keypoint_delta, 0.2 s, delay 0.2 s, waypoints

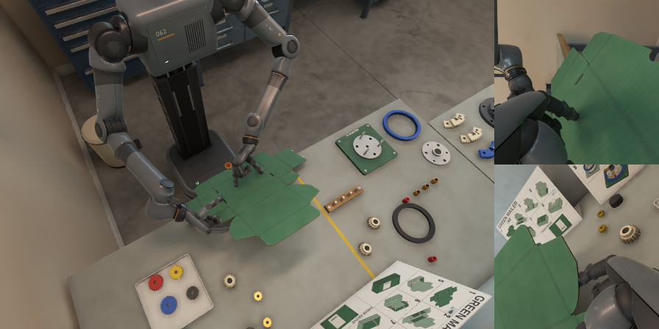R -60 914 299, 86 19 47, 37 38 -84, 59, tips 17 -5 124, 28 98 125, 6 44 75, -13 40 67. L 21 1014 484, 38 64 -67, 82 10 56, 69, tips 12 13 121, 29 -103 125, 6 -44 75, -13 -41 67. Base. Camera 1892, 1 88 47, 100 -2 0

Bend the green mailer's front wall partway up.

R484492524498511499502489503t500500500i500498500m500500499r500500499 L504515495499500502507505506t509497502i500499499m500500501r500500500 B500500500
